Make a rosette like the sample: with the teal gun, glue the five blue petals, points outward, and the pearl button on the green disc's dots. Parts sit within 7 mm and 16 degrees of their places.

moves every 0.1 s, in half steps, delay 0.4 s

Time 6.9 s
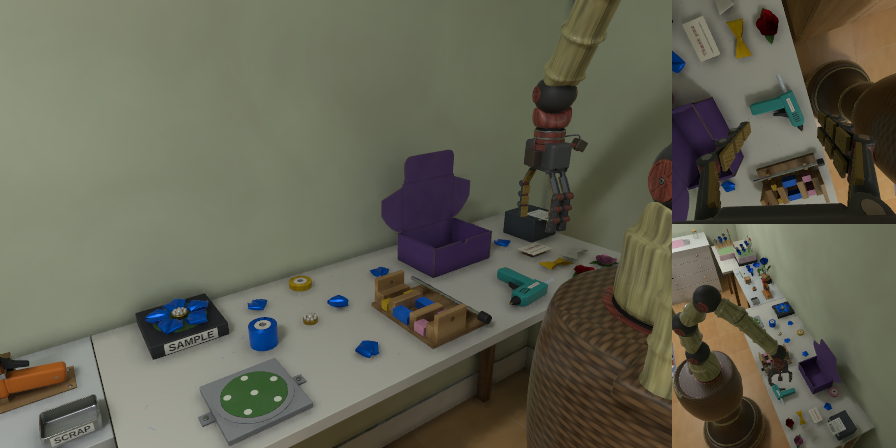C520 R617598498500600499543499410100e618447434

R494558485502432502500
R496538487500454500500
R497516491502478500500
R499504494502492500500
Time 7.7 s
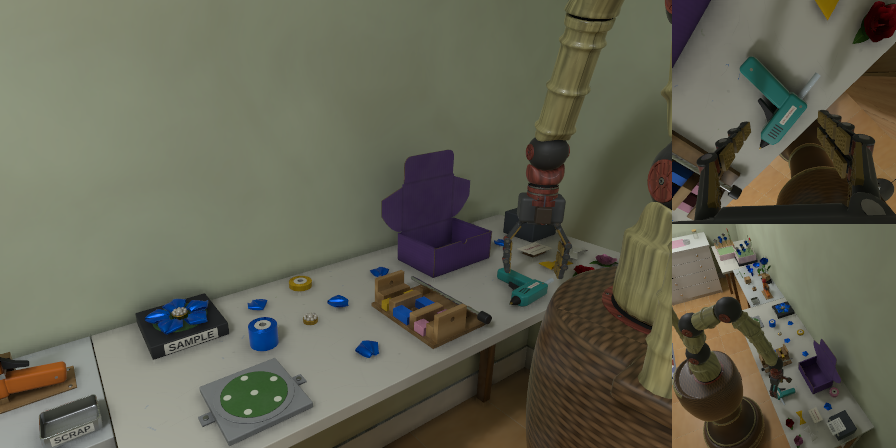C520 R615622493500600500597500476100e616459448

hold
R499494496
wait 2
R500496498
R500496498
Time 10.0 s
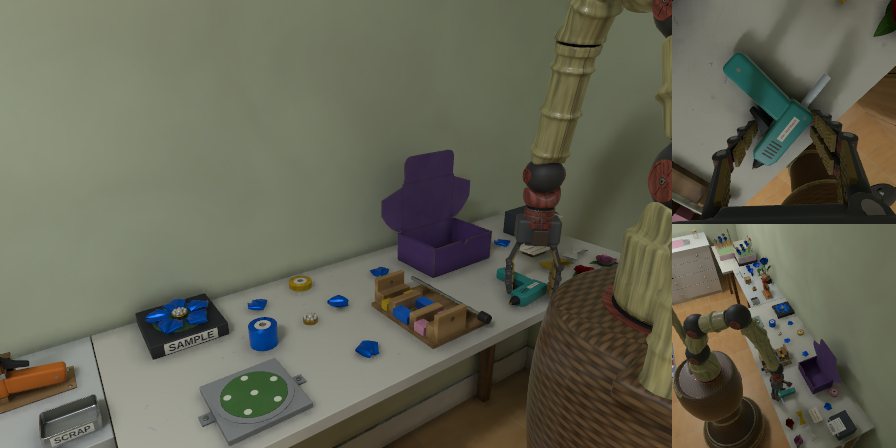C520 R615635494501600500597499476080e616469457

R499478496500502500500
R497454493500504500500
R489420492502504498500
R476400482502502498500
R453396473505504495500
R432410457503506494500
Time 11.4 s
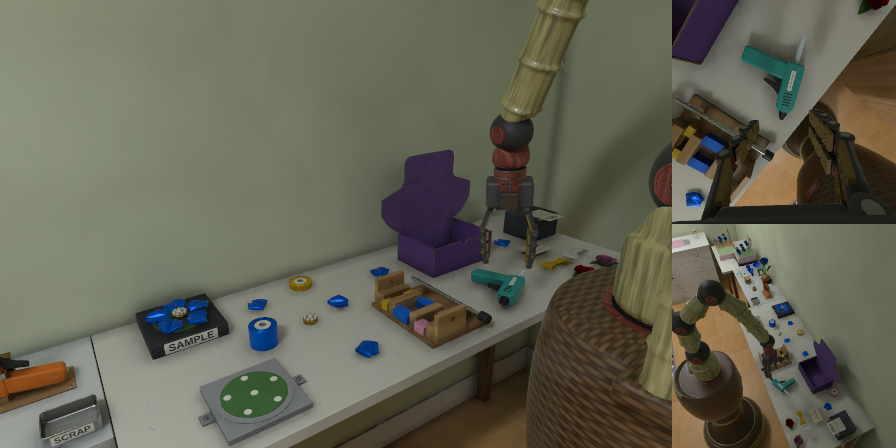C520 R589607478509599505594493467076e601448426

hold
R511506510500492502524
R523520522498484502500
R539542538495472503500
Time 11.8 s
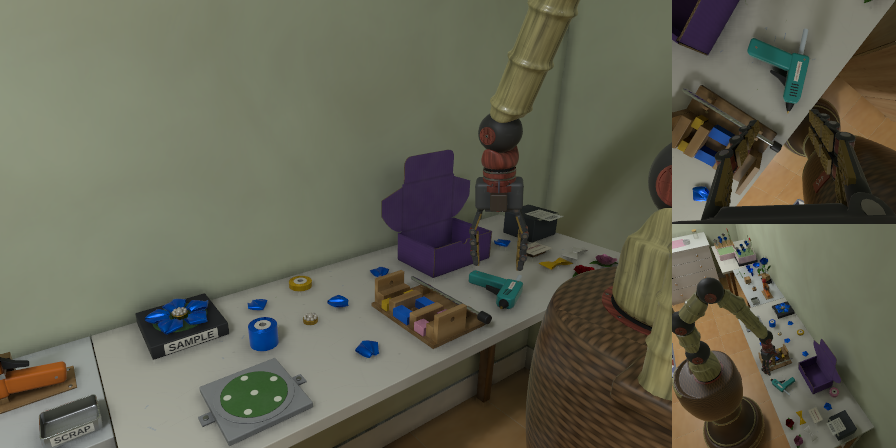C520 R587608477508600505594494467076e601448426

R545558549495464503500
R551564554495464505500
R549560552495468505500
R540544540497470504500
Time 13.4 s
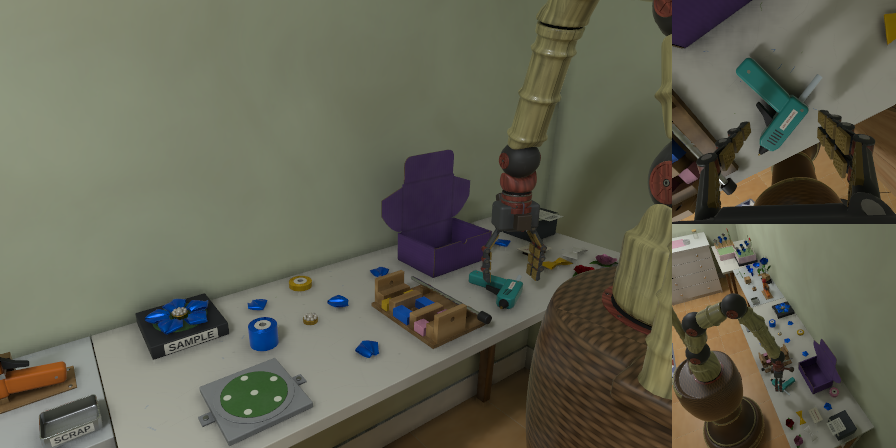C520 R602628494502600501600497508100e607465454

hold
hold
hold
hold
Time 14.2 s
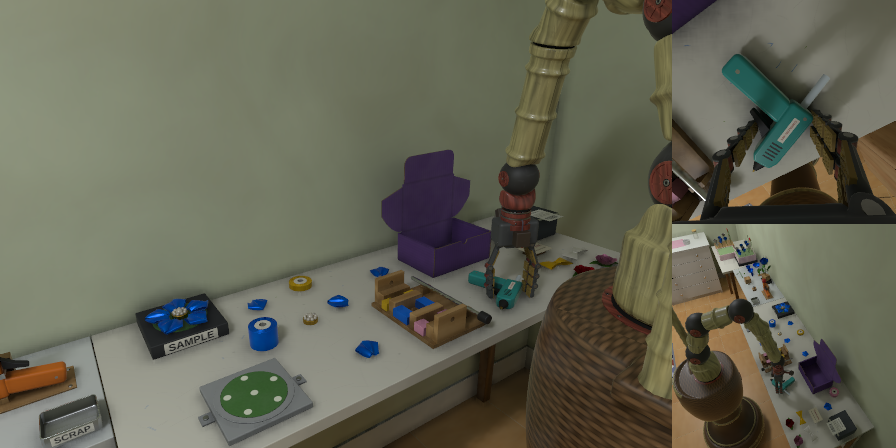C520 R602636494502600502600498508080e607469457

R474398512502504500500
R459382516505508497500
R448384508507512497500
R427402491507516495500
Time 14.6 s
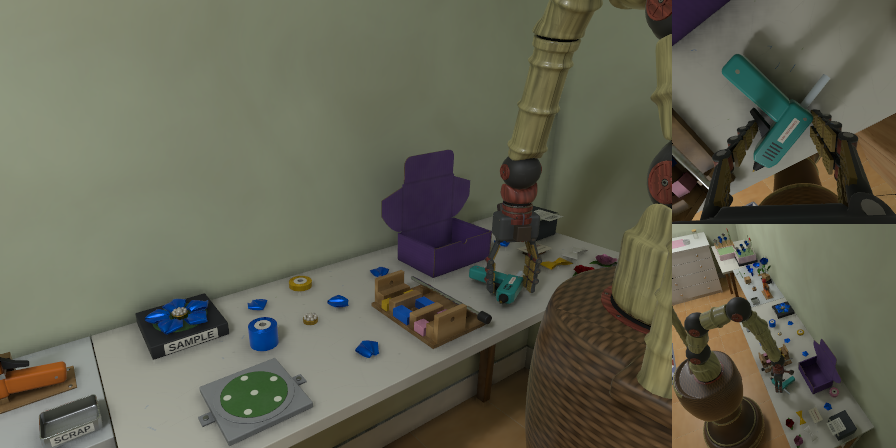C520 R601626495501600501600499505080e608463452

R405428470505516495500
R390454451505516495500
R385470444507516495500
R388482439507514497500
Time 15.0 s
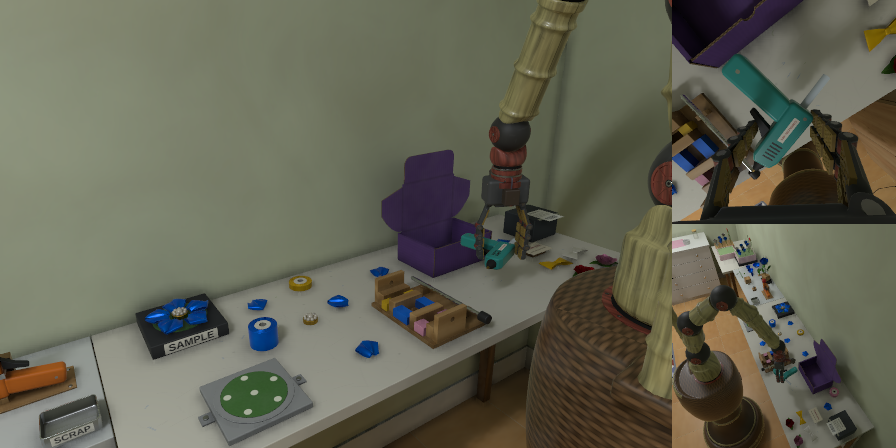C520 R592607496504600505600496497080e604451437

R388488435505514497500
R388494435505514497500
R388500435505514497500
R388504435503514496500
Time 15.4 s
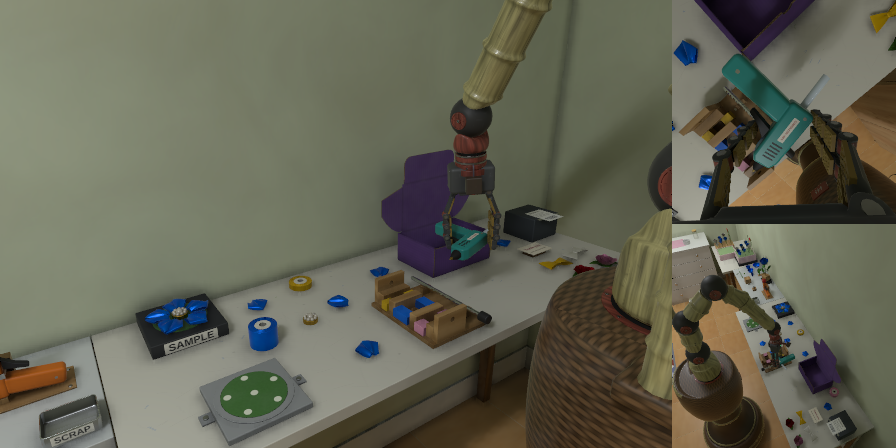C520 R569600486509599509599492486080e594448426

R391506433503514496500
R391506433502512498500
R391508431504512499500
R391508431503514496500
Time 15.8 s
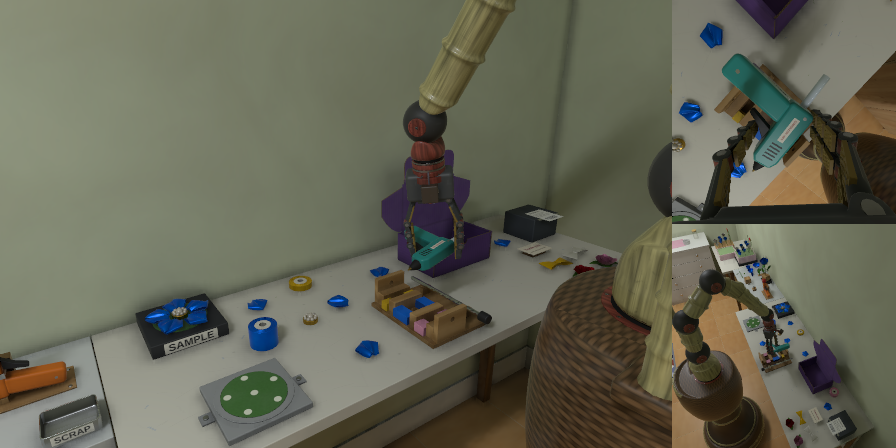C520 R547600473514598511596489476080e583450421

R391510431503514496500
R391510431503512496500
R393510431503512496500
R395512430503514496500
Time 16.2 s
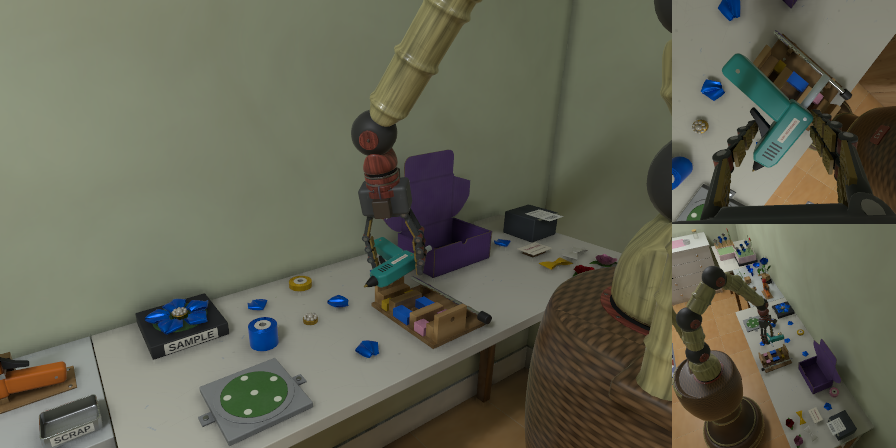C520 R525602459519597512593486467080e569454416

R395514428503514496500
R396516426503514496500
R398518424503512496500
R403524421503514496500
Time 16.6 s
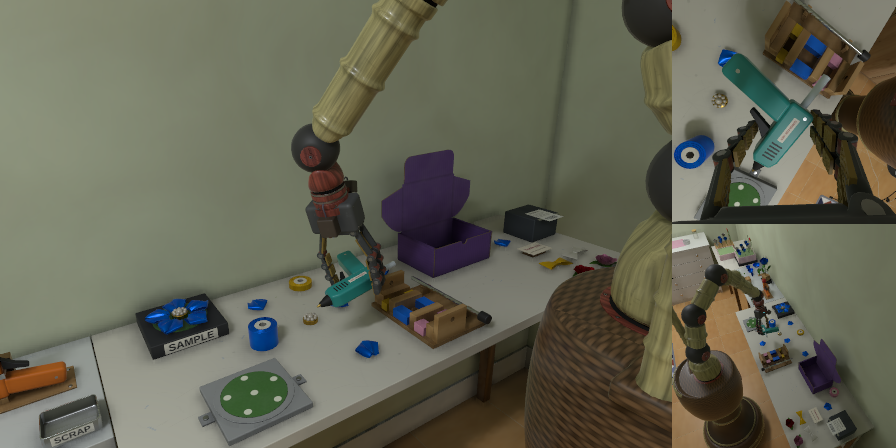C520 R503605446524596512589483458080e553462411

R413530416503514496500
R440540414503512496500
R470550419503510496500
R493548440500508498500
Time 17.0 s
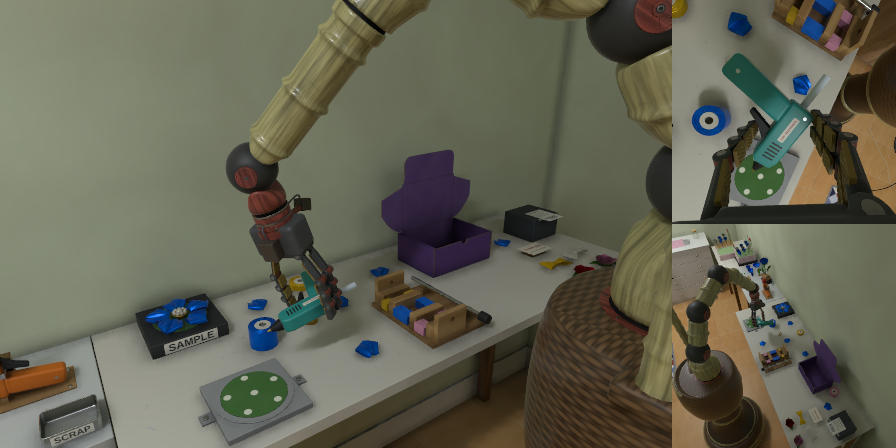C520 R482609431529595512584481449080e538473405

R501540466
R504520488
Re478508499
hold
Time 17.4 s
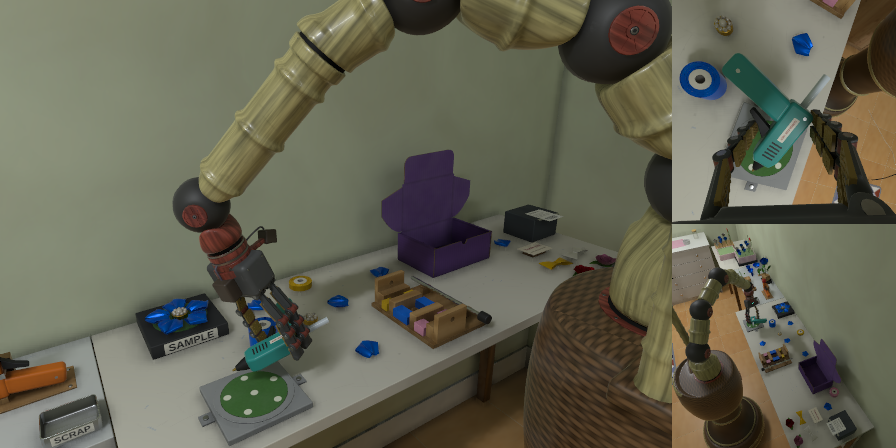C520 R473618415533594511579479442080e529484397

hold
R502498498
hold
hold
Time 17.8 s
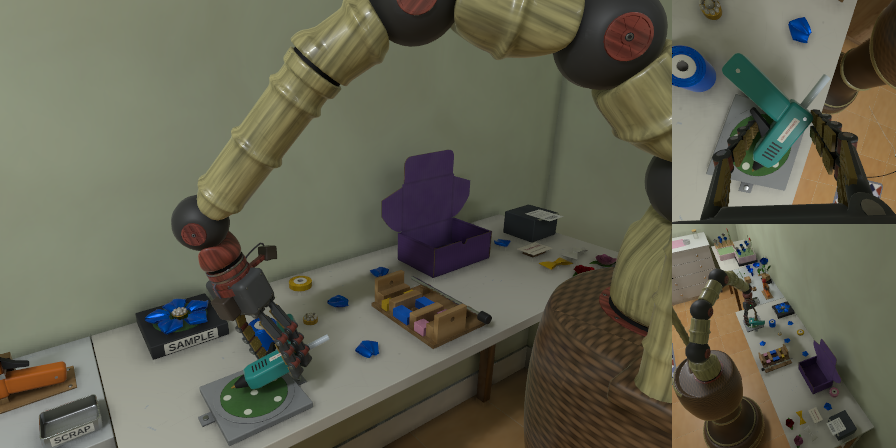C520 R473621414533594510579479442080e527485397

R506494501
hold
hold
hold
R495500503
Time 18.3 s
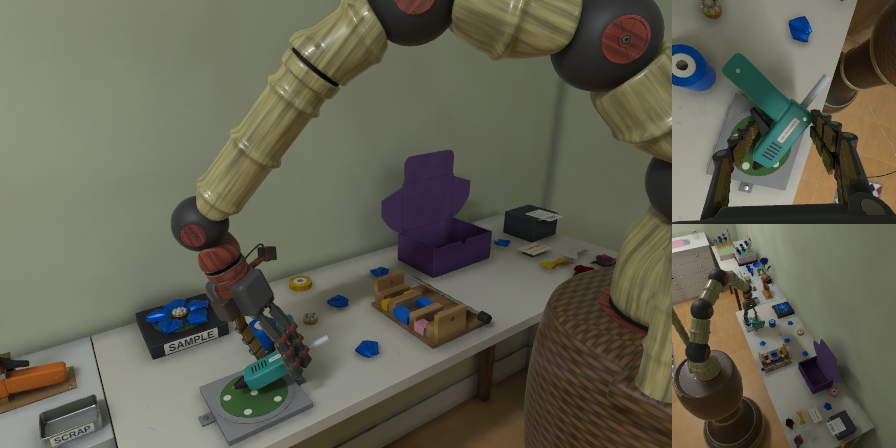C520 R473622413533594510579479442080e527485397

R491504507502500500490
R487506508
R489504506
R493500503
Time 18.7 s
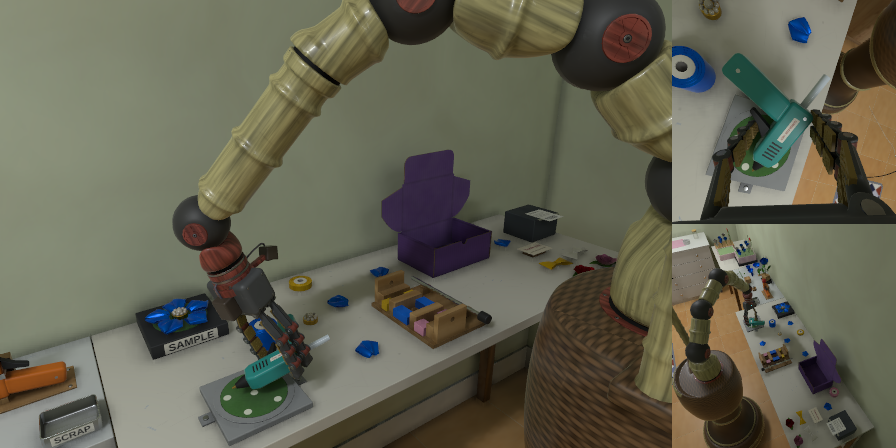C520 R473621414533594510579479442080e527485397

R500496502500500502500
hold
hold
hold
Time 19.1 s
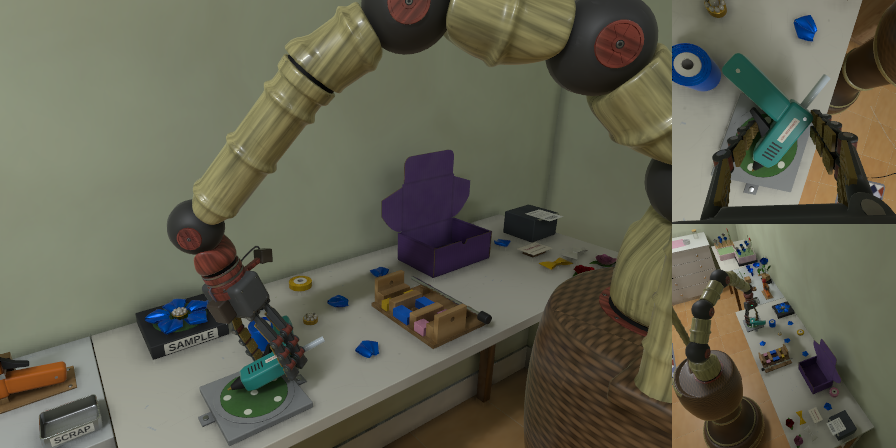C520 R470624415533594511579479442078e525488398

R502496498500500500493
R502494498500500500504
hold
hold
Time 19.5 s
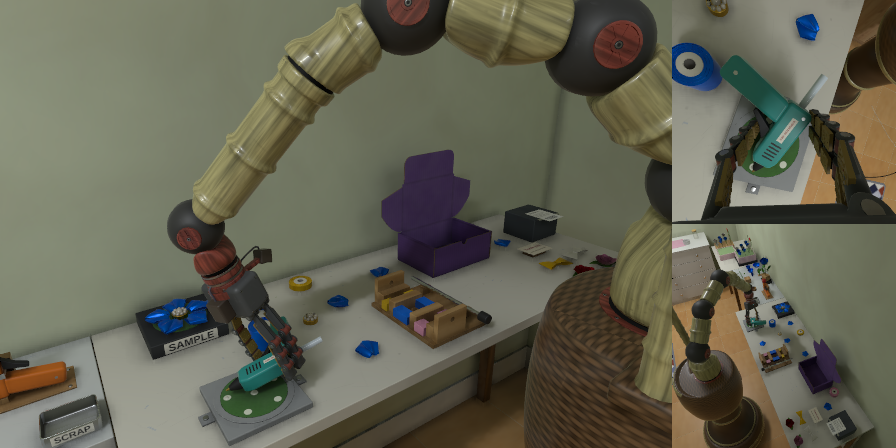C520 R470623415532594510579479442076e525488398

hold
hold
hold
hold
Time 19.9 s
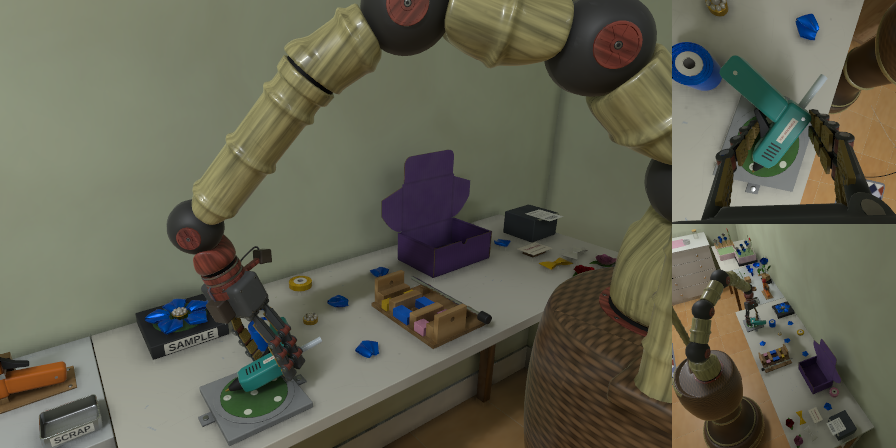C520 R470623415533594510579479442075e525488398

R504494501500500500509
hold
hold
hold
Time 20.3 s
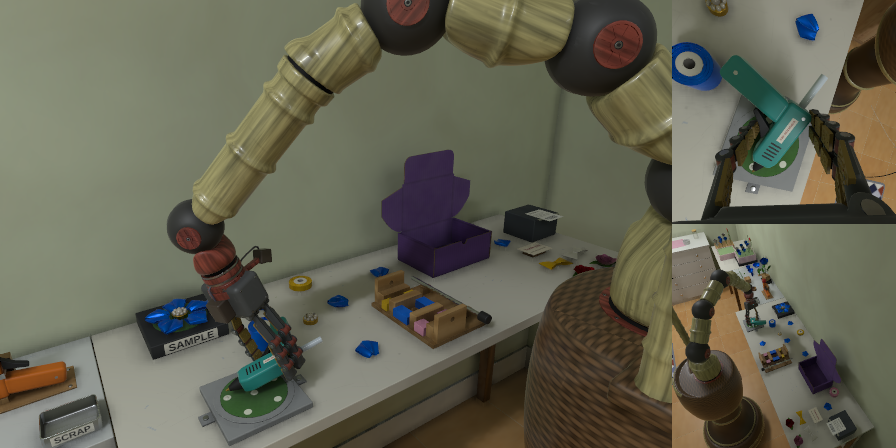C520 R470623415533594510579479442076e525488398

R496478499502502500500
R486460500502508502500
R455448501499524508500
R425454503498542514500
R394466506499556518500
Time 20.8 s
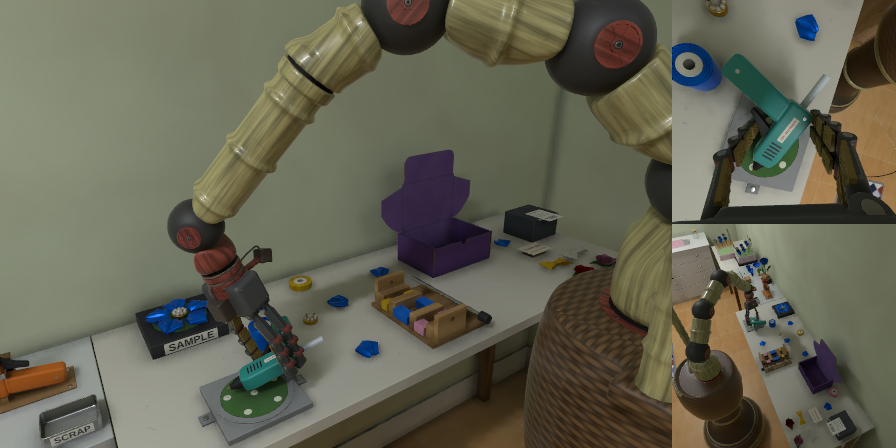C520 R471623416533594510579479442079e525487398

R379480508501562522500
R375496510503564523500
R377510508504564525500
R386536507509566524500
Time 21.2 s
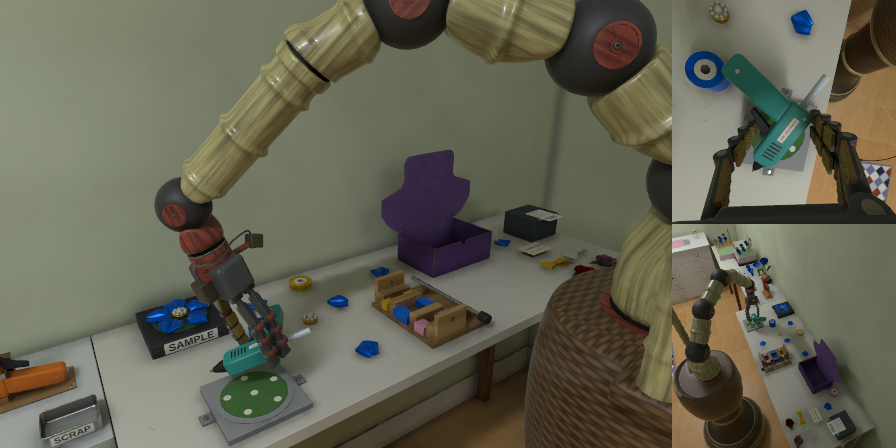C520 R460615416528596503567483427079e524488401

R398558507511566524500
R418576506511558520500
R441576505510546516500
R469564502506528511500
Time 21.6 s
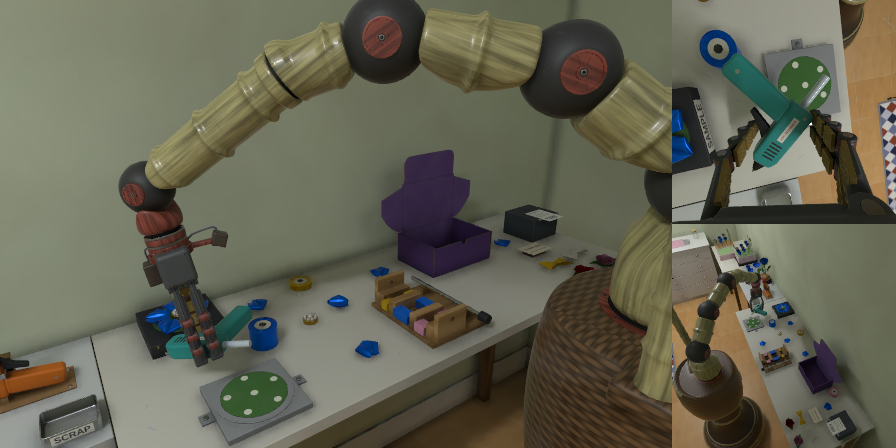C520 R434615418514599495531491405079e517501404

R488546500505514507521
R500522498
R504508499
hold
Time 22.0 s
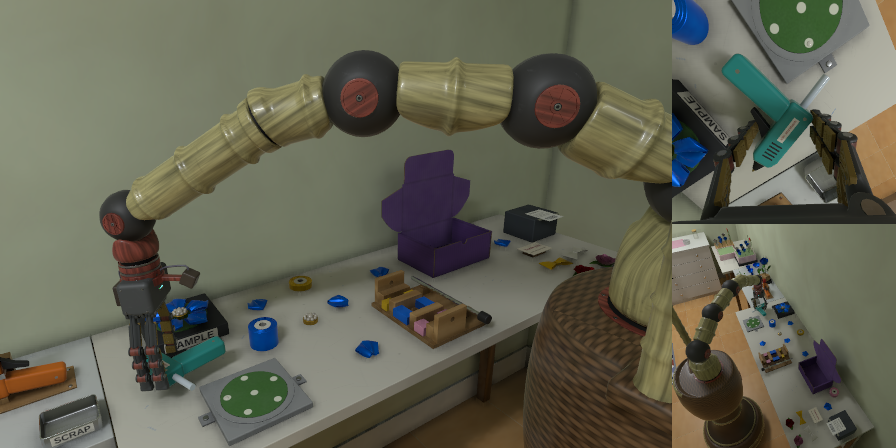C520 R418630419502600499494499400079e512517404

hold
hold
hold
hold
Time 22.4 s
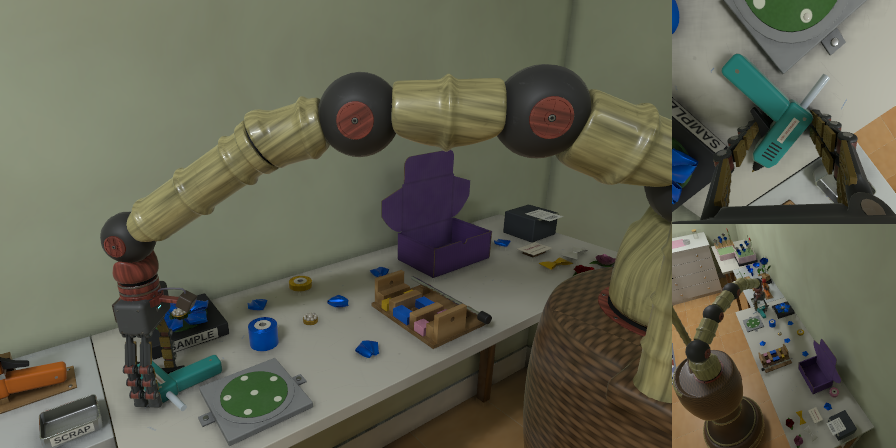C520 R417635419500600500490500400080e511519403

hold
hold
R506474501
R514452502500508500468
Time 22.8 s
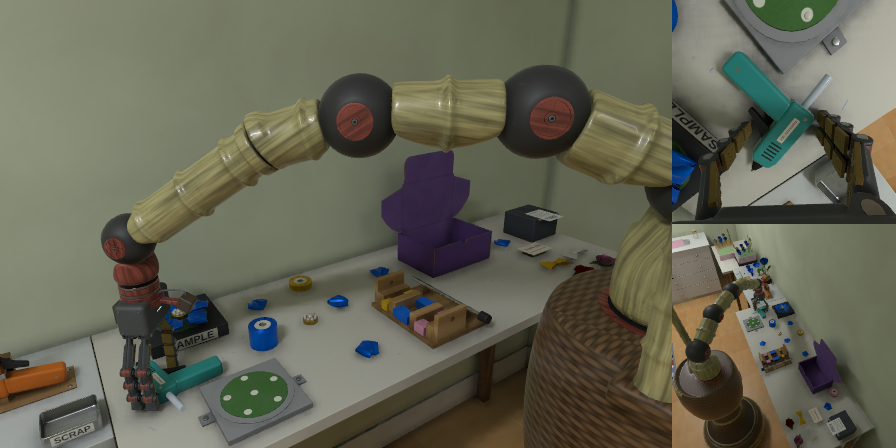C520 R417636419500600501491500400100e511519403

R545438511500534500500
R584444521500562500500
R615454531500586500500
R628462535500598500500
R636478534500602498500
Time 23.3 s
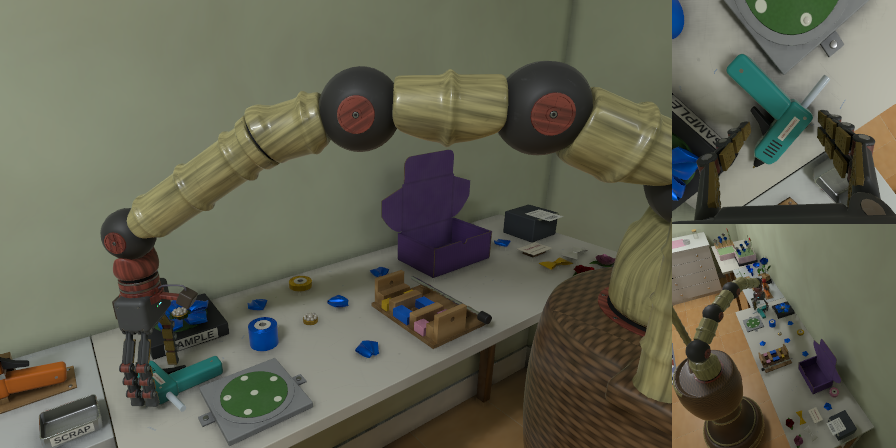C520 R418630420500600501487501401100e514511404

R636486534500604498500
R636490536498604498500
R638492537498604498500
R638496537500604498500
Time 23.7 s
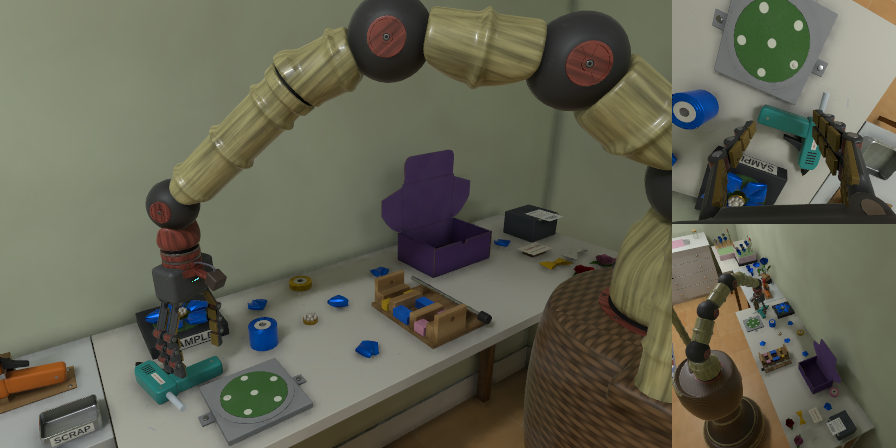C520 R441622426498600501433499426077e527488407

R638500537501604496500
R636504536501604496500
R634508536500602498500
R630512534500598498500
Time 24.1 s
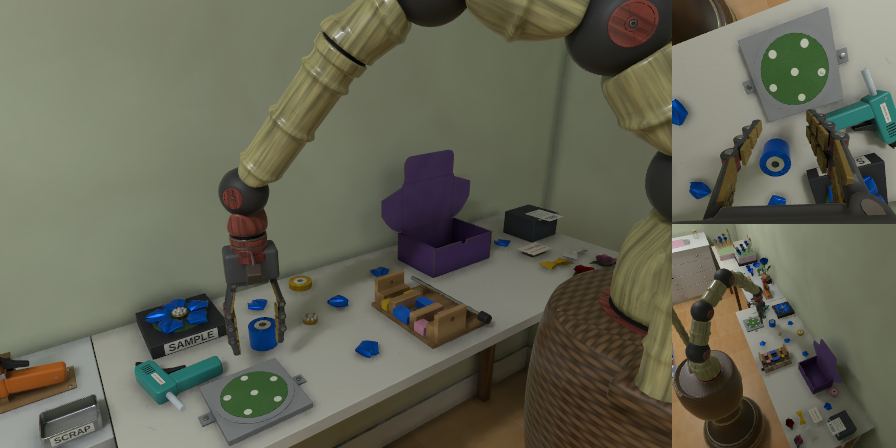C520 R468621433498600500401498489068e540475411

R621514532500592498500
R595512524500572498500
R564508518500550498500
R533502509500526498500
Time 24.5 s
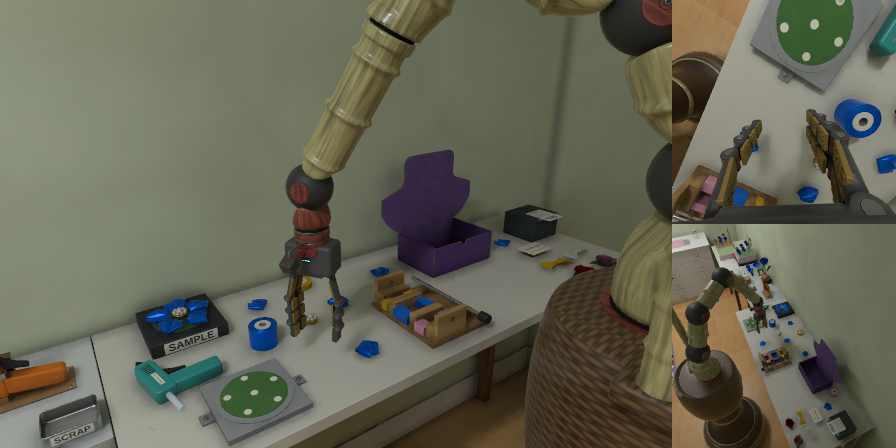C520 R495623440499600500418499557068e552467416

hold
R502498500
hold
hold
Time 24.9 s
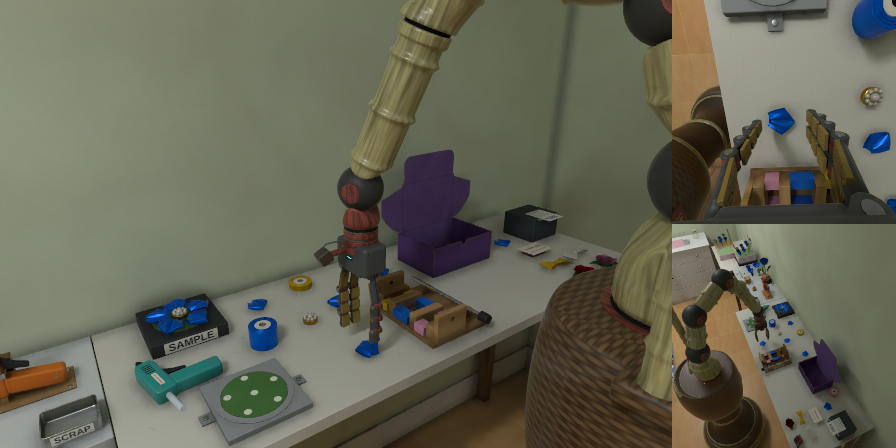C520 R512626445499600500452500588068e558466420

R503516496500504500500
R503538492500506500500
R505548493500506500500
R502540498
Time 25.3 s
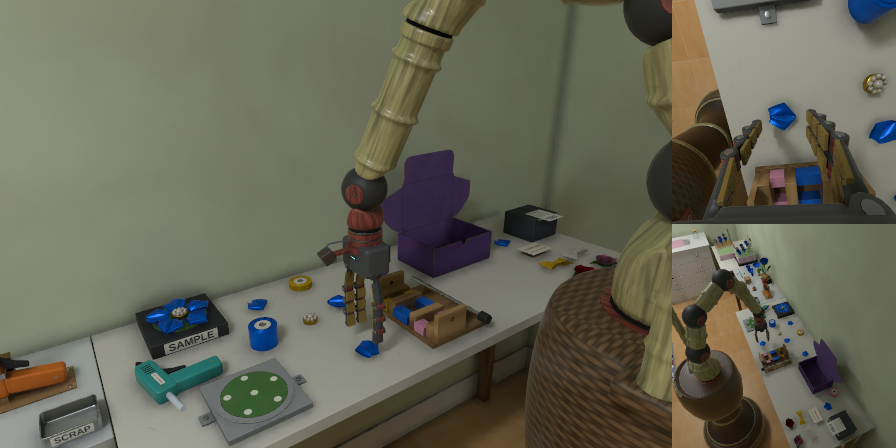C520 R513626445500600500453500588068e558466420

R504524499
R502512500502500500469
R502502500
R502500498
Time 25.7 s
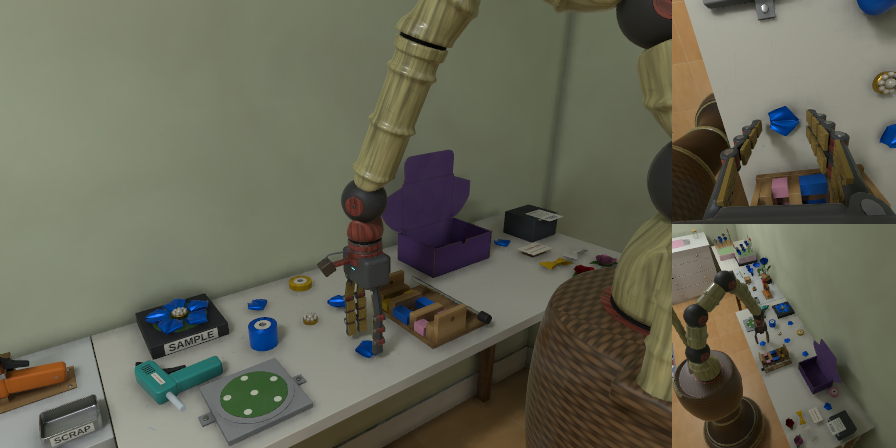C520 R513633444500600500456500590068e553471422

Re482502513
hold
hold
hold
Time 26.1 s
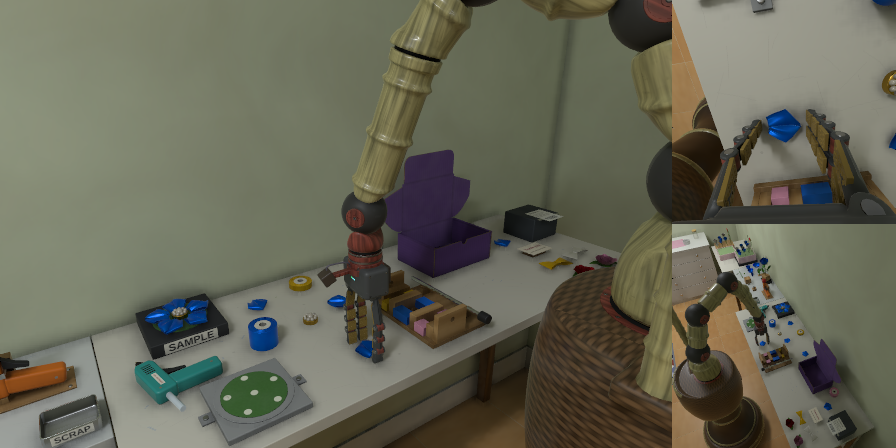C520 R513636444500600501456499590066e552473422

R504504499
hold
hold
hold
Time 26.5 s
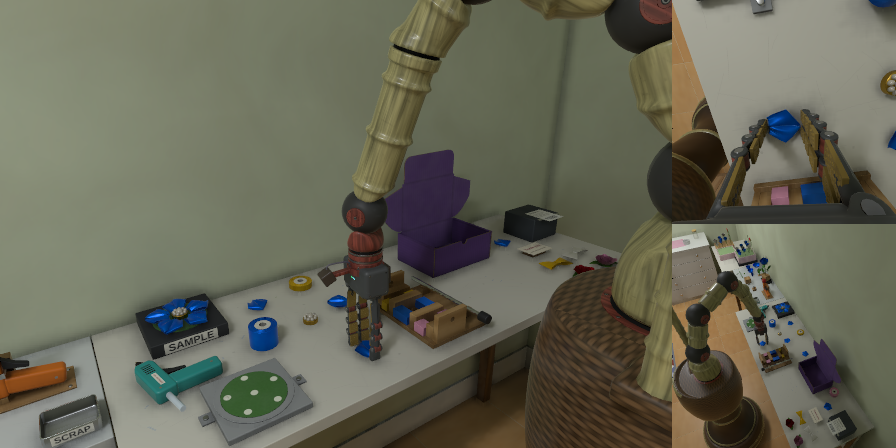C520 R512636444500600501456499590049e552472422

hold
hold
R503482496498498500500
R493460491498492500500
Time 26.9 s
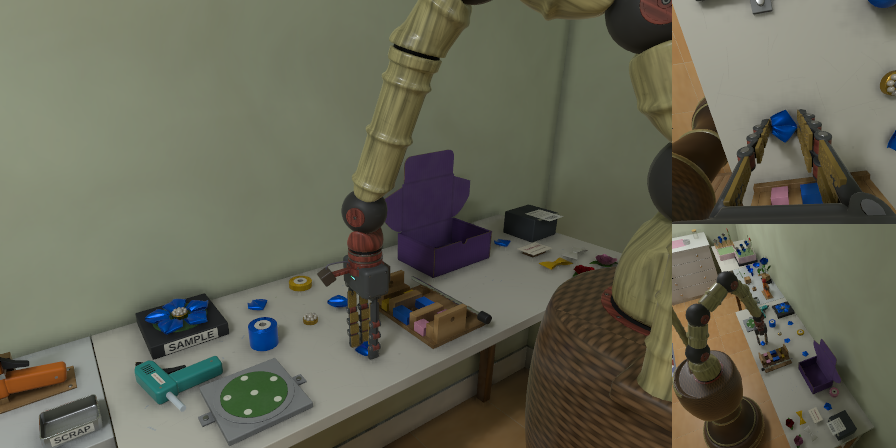C520 R512636444500600501456499590040e551472422

R461438476500472500500
R428434457500450500500
R398444440500432500500
R387462433498424500500
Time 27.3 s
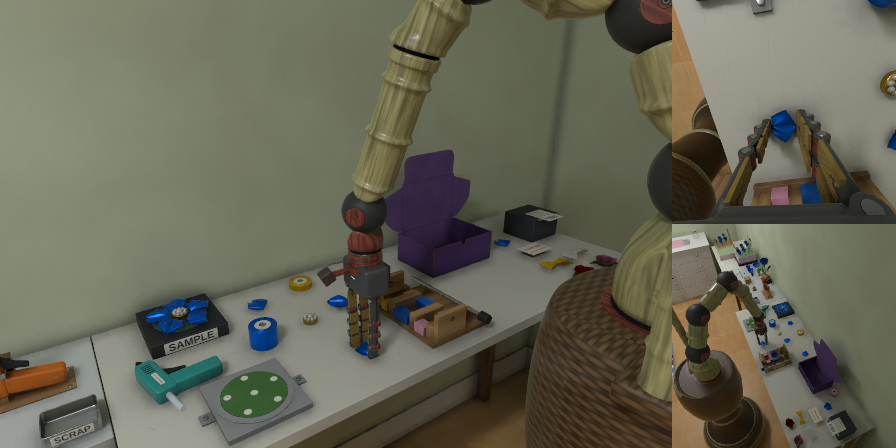C520 R512634444500600500455500589038e553470421

R381480430498422500500
R379490431498424500500
R381498430498424502500
R381502430498424502500
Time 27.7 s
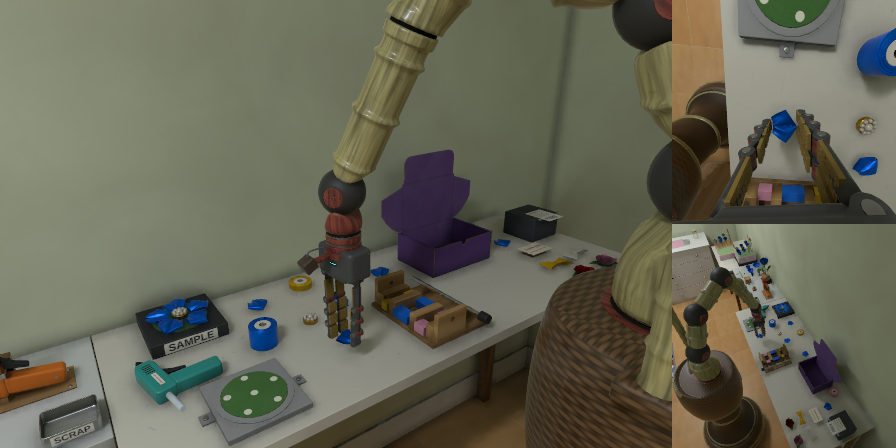C520 R497623435500600501427499568038e549467412

R387506433498428502500
R396508438500434502500
R420510452499448504500
R448506468497464504500
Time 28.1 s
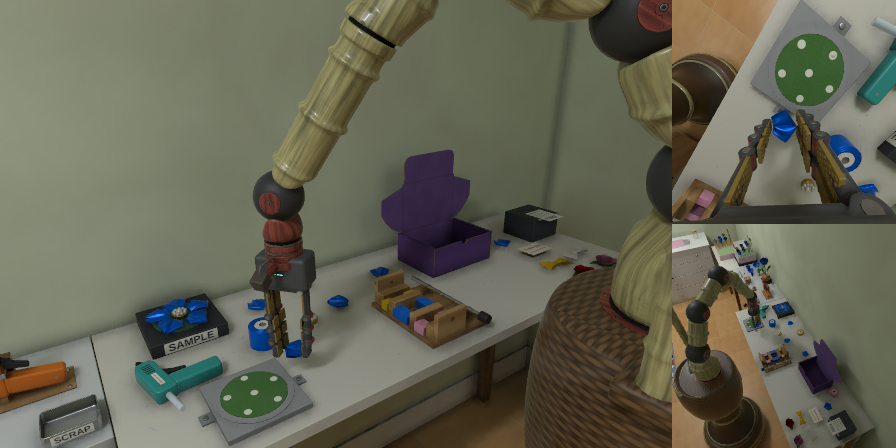C520 R472622421501600500402501521038e537475404

R476500486498482502500
hold
hold
hold
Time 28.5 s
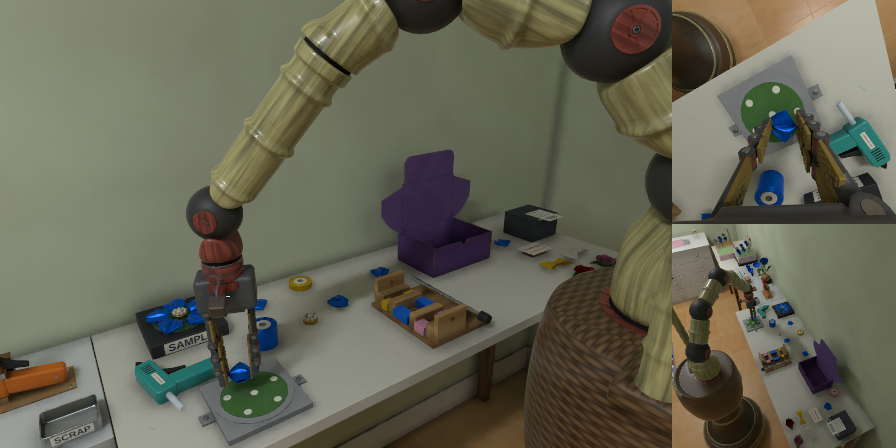C520 R453624409501600501402501480038e529484398

hold
R500516498
R499534496
R501542496
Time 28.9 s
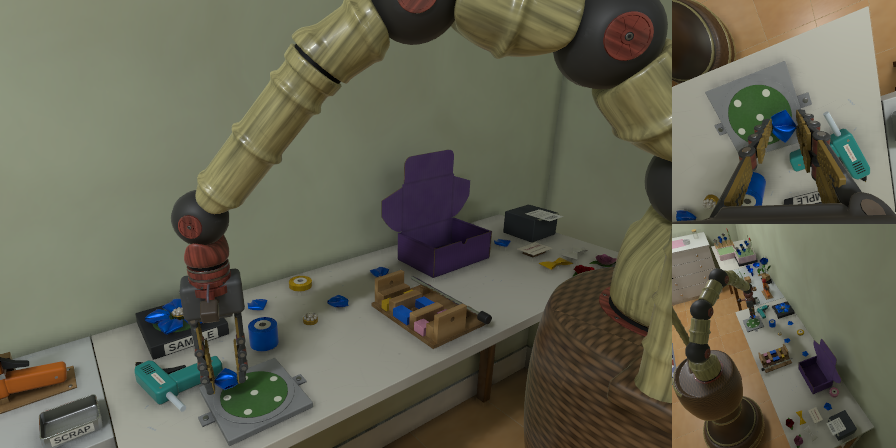C520 R451624408501600500403501475038e528484398

R500530498500500502518
R504514501
R504502501
hold
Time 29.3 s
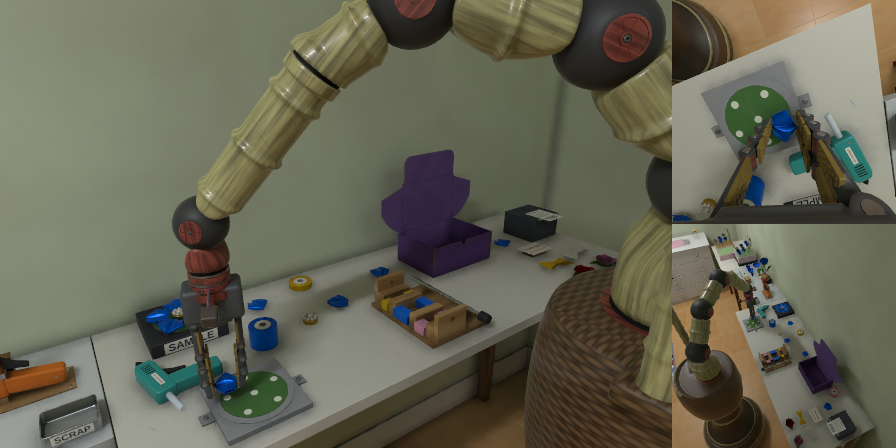C520 R450629408501600500403501475038e526489398

hold
hold
hold
hold
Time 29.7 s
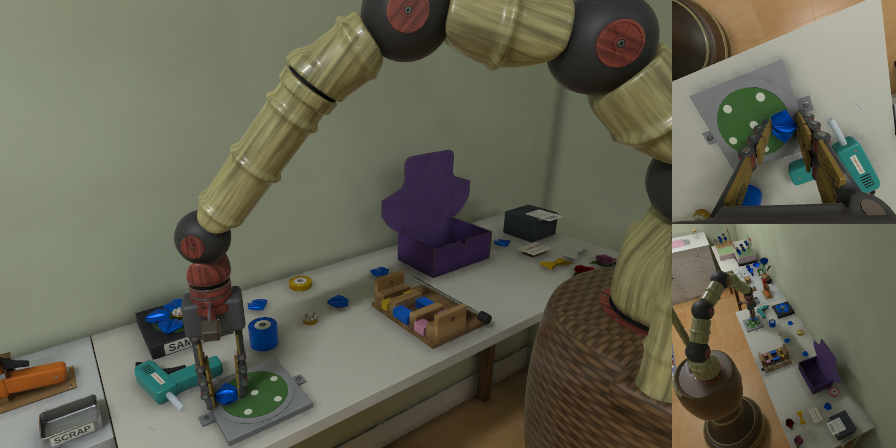C520 R450632408500600500403500475040e525490398

hold
hold
R502480500
R500458500500494500540
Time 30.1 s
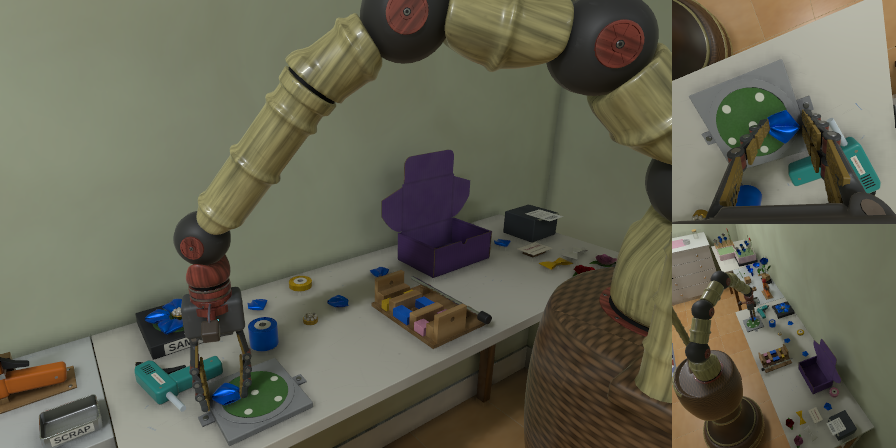C520 R450632408500600500403500475055e525490398

R485426506500474502540
R470410510500450500540
R449414519500426500540
R434442523500412500540
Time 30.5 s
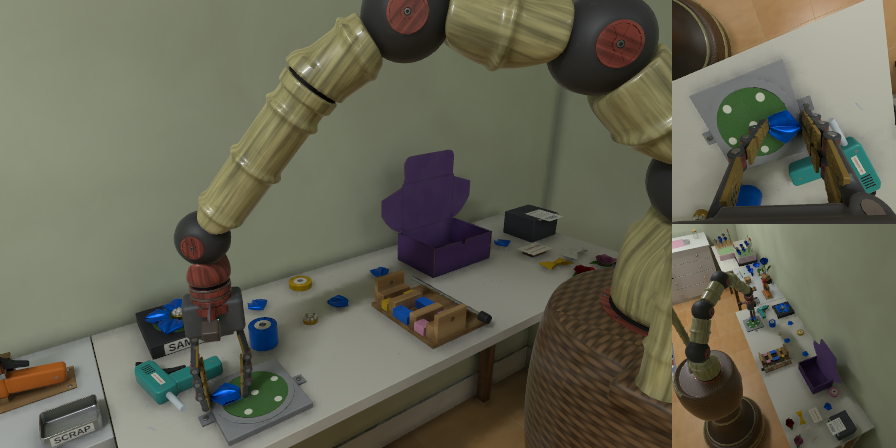C520 R450630408500600500403500475056e526488398

R419494528500408500540
R410534533500410500538
R412556533500416500500
R421554531500426502500
